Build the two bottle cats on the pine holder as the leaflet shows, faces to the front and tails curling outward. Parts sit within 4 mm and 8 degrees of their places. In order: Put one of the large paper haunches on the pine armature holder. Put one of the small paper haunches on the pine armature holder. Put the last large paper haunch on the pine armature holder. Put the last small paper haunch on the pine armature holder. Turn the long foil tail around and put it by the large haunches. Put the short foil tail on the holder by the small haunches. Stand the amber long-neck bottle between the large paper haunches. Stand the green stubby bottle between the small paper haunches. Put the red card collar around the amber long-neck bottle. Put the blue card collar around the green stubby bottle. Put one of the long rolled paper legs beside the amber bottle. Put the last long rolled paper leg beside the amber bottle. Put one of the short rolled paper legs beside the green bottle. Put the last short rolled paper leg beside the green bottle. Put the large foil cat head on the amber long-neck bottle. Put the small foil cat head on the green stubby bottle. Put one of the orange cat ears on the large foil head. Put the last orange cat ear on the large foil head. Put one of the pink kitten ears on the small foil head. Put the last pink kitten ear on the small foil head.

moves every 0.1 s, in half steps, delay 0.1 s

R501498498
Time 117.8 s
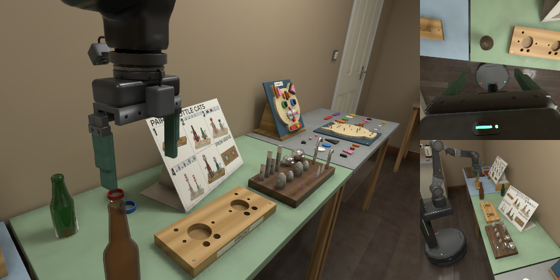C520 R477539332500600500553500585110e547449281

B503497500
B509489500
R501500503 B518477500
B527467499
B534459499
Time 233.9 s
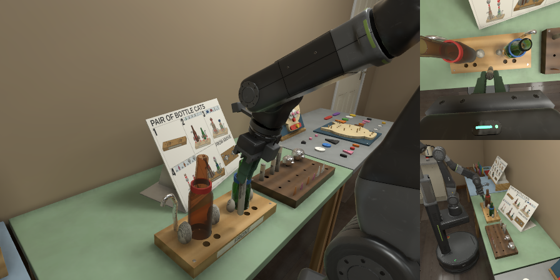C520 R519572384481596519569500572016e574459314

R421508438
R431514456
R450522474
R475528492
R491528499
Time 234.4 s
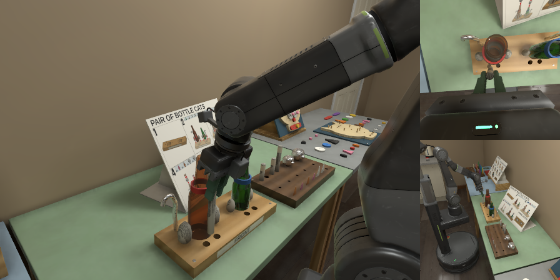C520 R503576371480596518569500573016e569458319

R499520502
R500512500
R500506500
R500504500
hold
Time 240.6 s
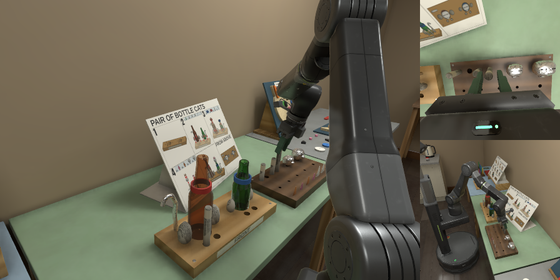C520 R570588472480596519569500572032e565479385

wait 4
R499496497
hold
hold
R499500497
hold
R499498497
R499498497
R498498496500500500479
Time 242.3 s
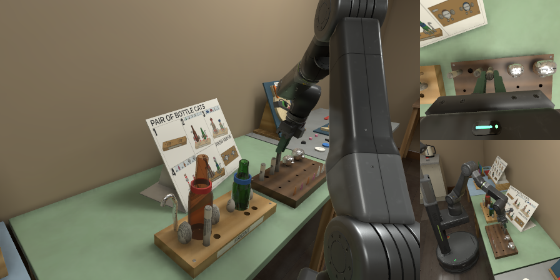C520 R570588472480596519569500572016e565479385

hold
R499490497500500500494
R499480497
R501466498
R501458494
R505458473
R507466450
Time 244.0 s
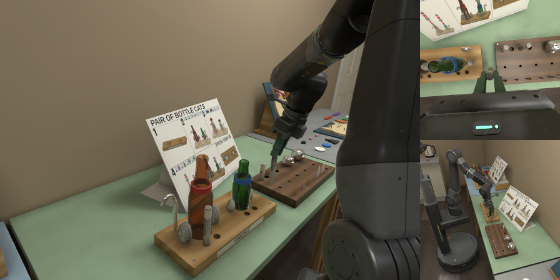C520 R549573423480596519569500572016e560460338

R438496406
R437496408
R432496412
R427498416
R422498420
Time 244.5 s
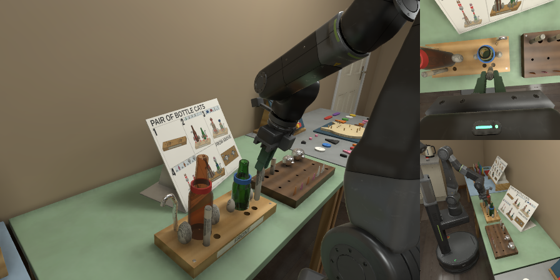C520 R534572401480596520569500572016e566458319

R419500425
R422502432
R428506437
R437510445
R449514457
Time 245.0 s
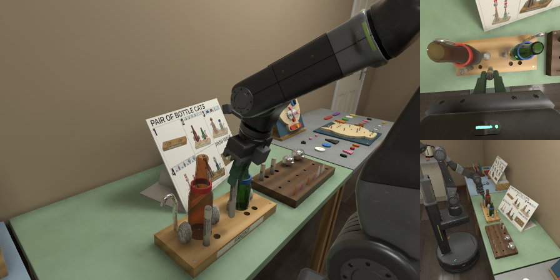C520 R514573382480596520569500572016e571458316

R470522477
R488528493
R497526501
R502518501
R500510500
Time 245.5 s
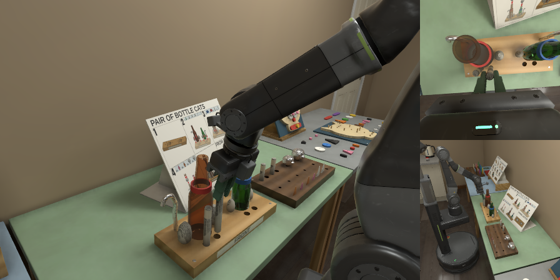C520 R509580378480596519569501572016e566458320

hold
hold
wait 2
R499500502
R501502503
hold
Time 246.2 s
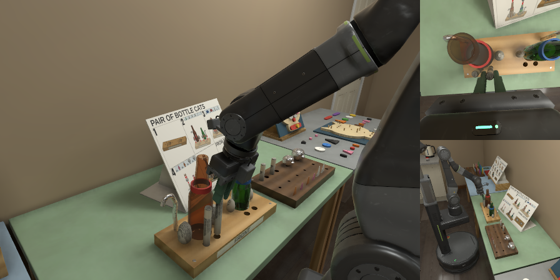C520 R509580378479596519569500572016e565458320

R500500500
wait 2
R500506500
R500510500
R500514500
R500516500
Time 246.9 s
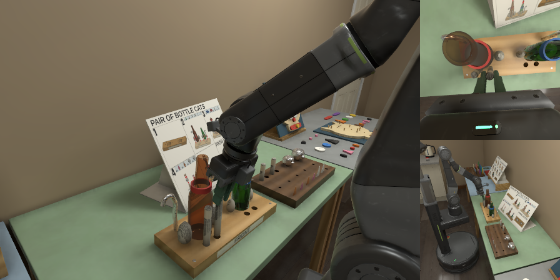C520 R509583378480596519569501572016e564458322

R500520500
R500522500
R500518500
R500512500
hold
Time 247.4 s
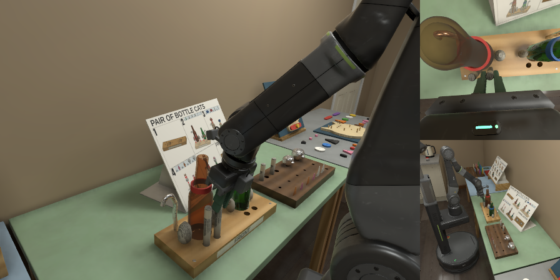C520 R509587378480596519569500572016e559458325

hold
hold
R500500500500500500515
R500500500500500500511
hold
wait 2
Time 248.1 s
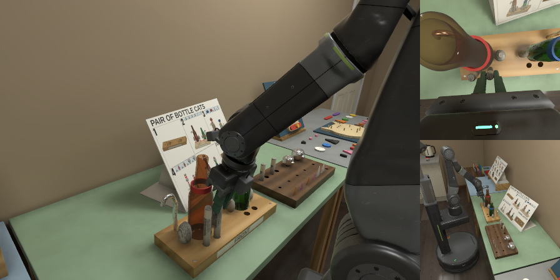C520 R509587378480596519569500572027e558458325

hold
R500494500
R501486498
R501474498
R500462500
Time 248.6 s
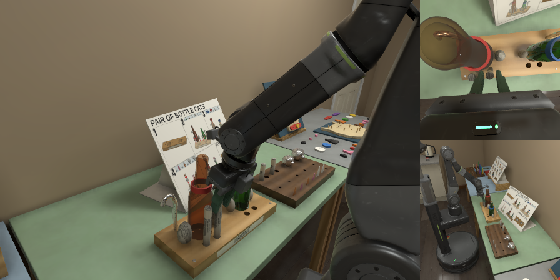C520 R509585378480596519569500572027e562458323

R508458507
R523462521
R538472537
R550484552
R558494566
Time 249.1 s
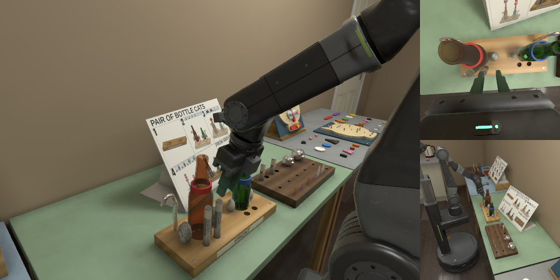C520 R516576385479596519569501572027e568458318

R566502576
R570506580501500498505
R571508583
R569512587
R565514589
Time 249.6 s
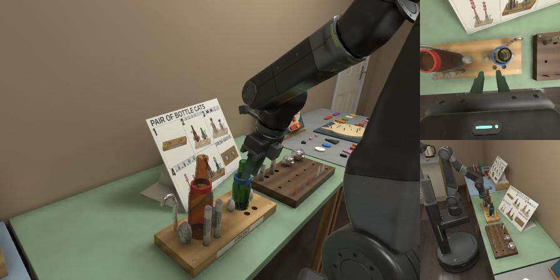C520 R534577407479596519569501573031e561458329

R556516593
R546518598
R537522600
R534522598
R530522593
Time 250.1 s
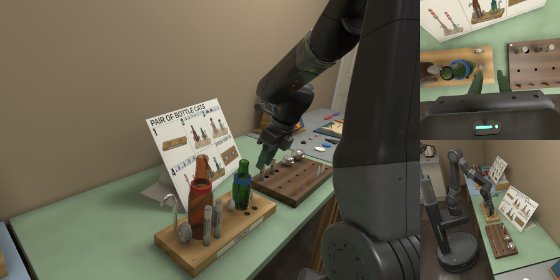C520 R545582430479596519569501573032e557463353

R526524588
R520526578
R515530563
R511534544
R505538519
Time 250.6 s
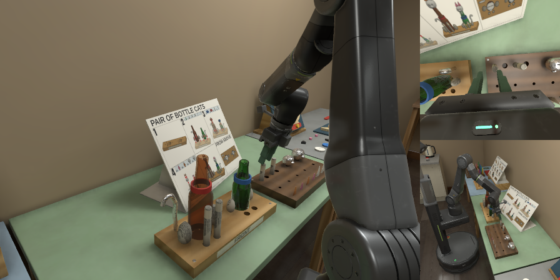C520 R551589451480596519569501573032e557471372

R501536503
R499528497
R499520497
R499512497
hold
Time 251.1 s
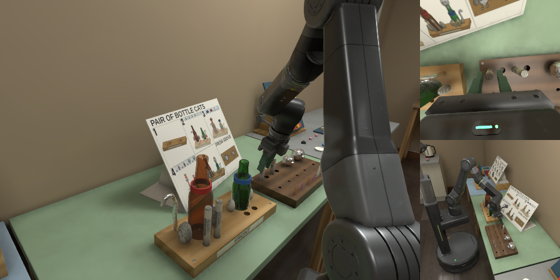C520 R551598453480596519569500572032e556474377

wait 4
R500498496
hold
hold
hold
R501498498500500500479
hold
hold
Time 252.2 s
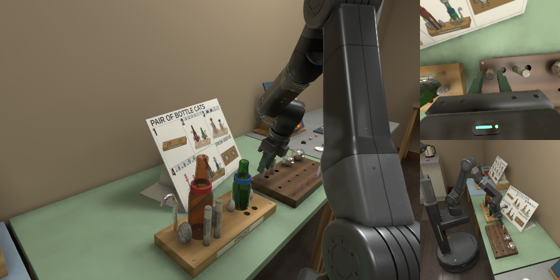C520 R551598452480596519569500572032e556474377

hold
hold
hold
R499494497
R499486497500500500494
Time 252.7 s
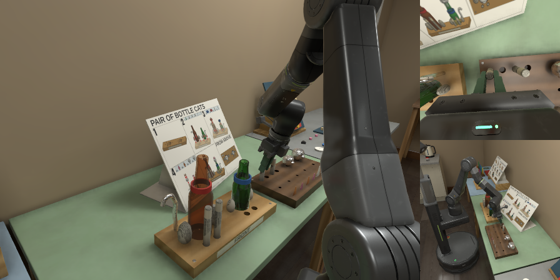C520 R551597452480596519569500572016e556474377

R499474497
R498462499
R497458486
R493462465
R489470444
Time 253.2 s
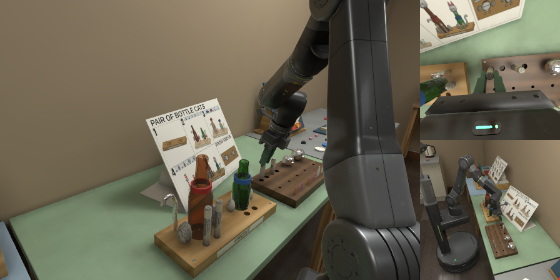C520 R551589449480596519569500572016e557470369

R487476429
R484480418
R483484412
R480486410
R478490409
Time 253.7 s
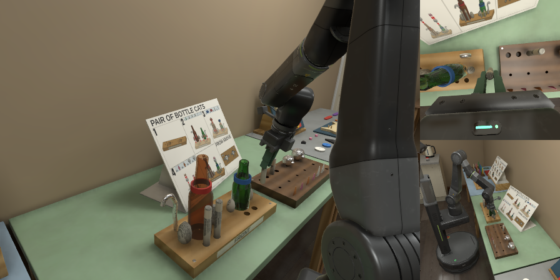C520 R546584428480596519569500572016e557462350

R474492412
R470494414
R464498424
R460502436
R457508451
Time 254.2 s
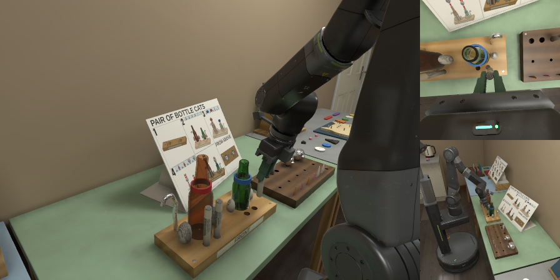C520 R537583406480596519569500572016e559459333

R456512469
R464518483
R481526493
R497528498
R500520500
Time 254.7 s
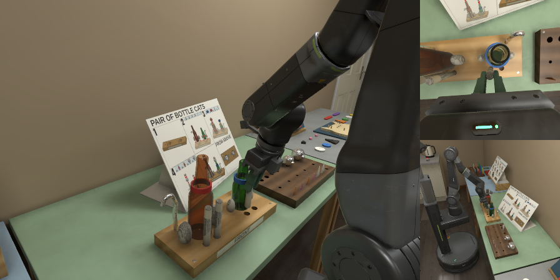C520 R531589402480596519569500572016e556459335

R500512500
R500506500
hold
R501500498
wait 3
R500506500
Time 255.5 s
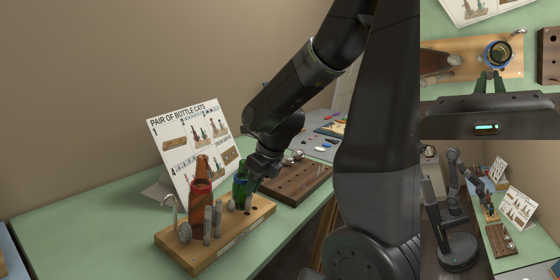C520 R531590402480596519569500572016e555460337

R500512500499500497500
R500514500
R498516499
R499520497
R501522498
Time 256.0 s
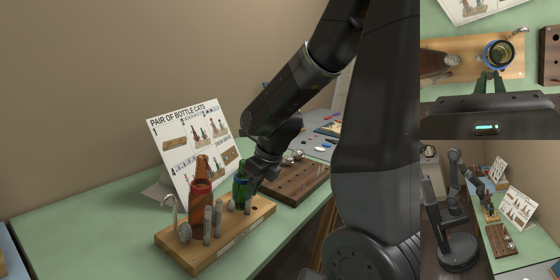C520 R531594403481596519569500572016e553461341

R500518500
R500512500
hold
hold
hold
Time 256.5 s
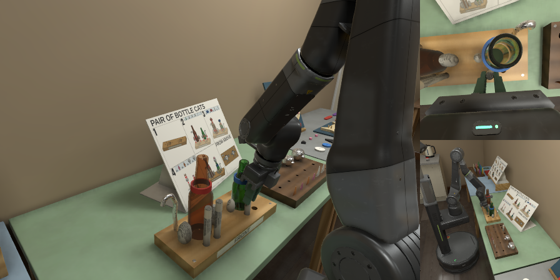C520 R531597403481596519569500572016e551461344

R501500498500500500515
R499500497500500500511
hold
R500498500
hold
hold
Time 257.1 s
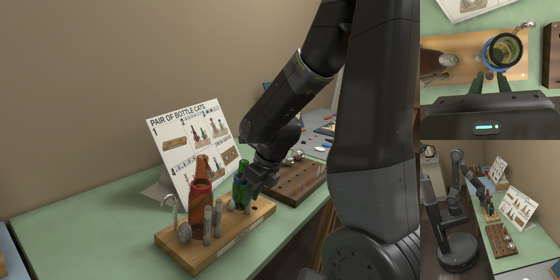C520 R531597403481596518569500572027e551461344

R501494498
R501486498
R500474500
R498462499
R511454505
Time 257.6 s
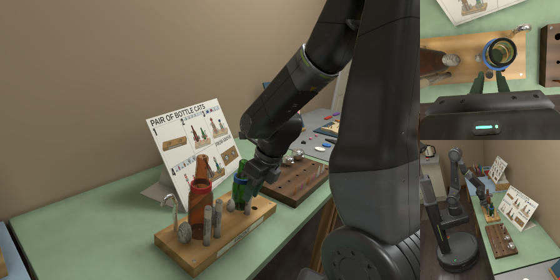C520 R531592403481596519569500572027e554460339

R533452518
R551458543
R559470564
R559482583500500500505
R554492592
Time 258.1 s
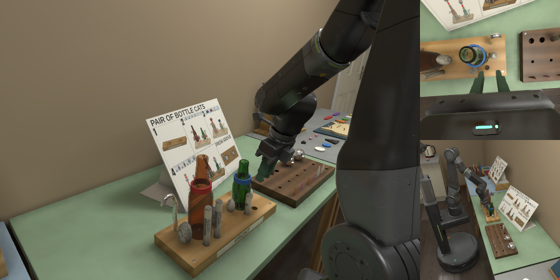C520 R545582418480596518569500572027e559460340

R550498598
R545502600
R541504602
R539508601
R539512601502500501500
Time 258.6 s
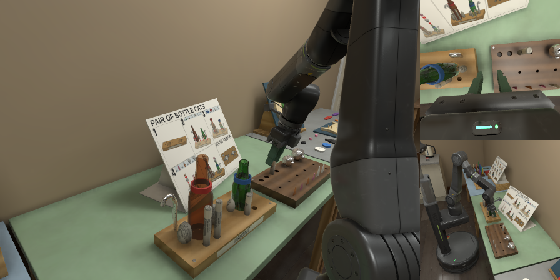C520 R556584443480596518569501573032e559466362

R537514600
R534520591
R525528574
R516534547
R507538519
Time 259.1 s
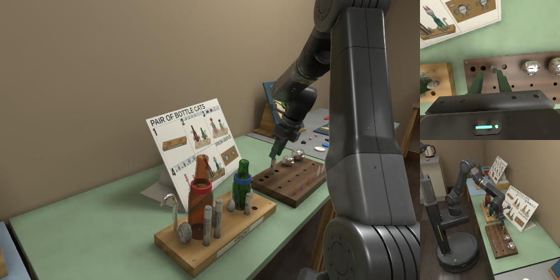C520 R564591465480596518569501573032e562477381

R502534501
R499528497
R499520497
R498512499
R499504497
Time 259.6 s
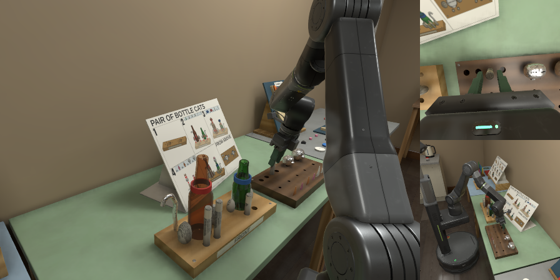C520 R564597465480596519569501572032e562479385

hold
R501498498
hold
hold
R498498499500500500479
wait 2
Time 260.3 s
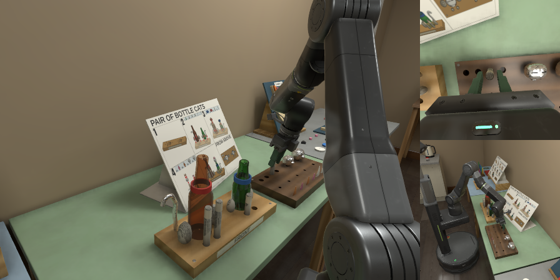C520 R563598465480596519569500572032e562479386

hold
hold
hold
R501494498
R501486498500500500494
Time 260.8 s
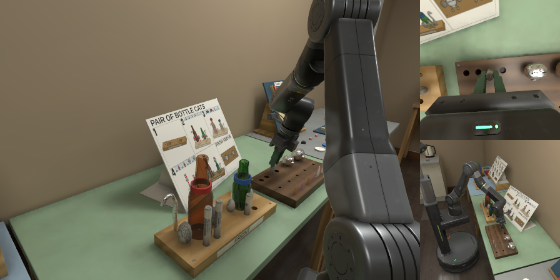C520 R563597465480596519569501572016e562479385

R501474498
R499462497
R493454484
R483452459
R471458433
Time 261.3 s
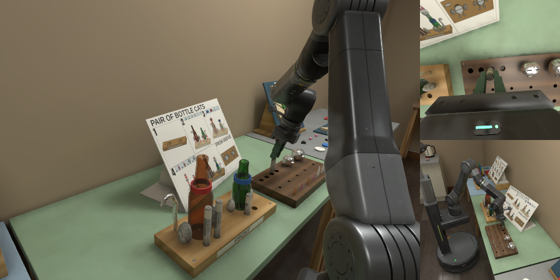C520 R562588462480596519569500572016e561474378

R461470413
R454482402
R454488399
R454490399
R455492397
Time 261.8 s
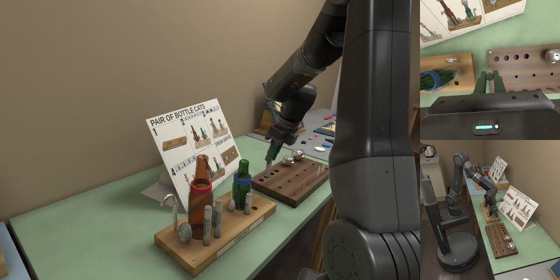C520 R549583434480596519569500572016e558464356

R453496396
R452498398
R456506407
R462516423
R474524451
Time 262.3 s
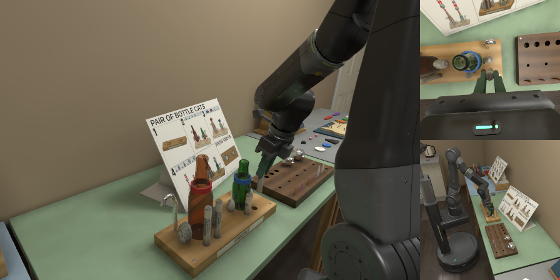C520 R539584412480596519569500572016e558460338

R487528478
R498528496
R500522500
R500512500
R501506498
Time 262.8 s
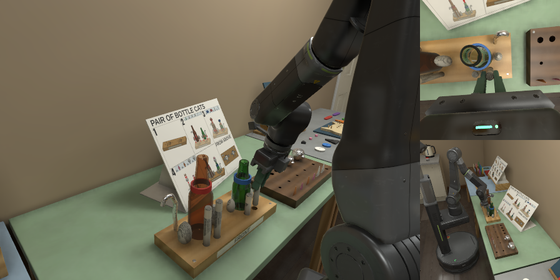C520 R538590409480596518569501573016e556460342

hold
hold
hold
R498506499
R497512501
R497514501
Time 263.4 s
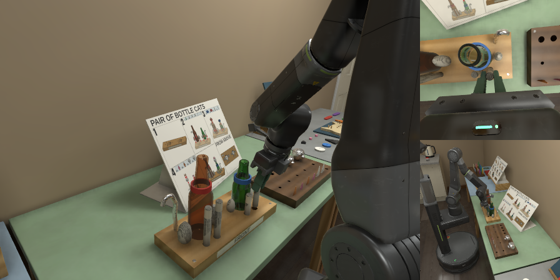C520 R538592409480596519569501572016e555461343

R500514500
R501518498
R501522498
R501518498
R501512498
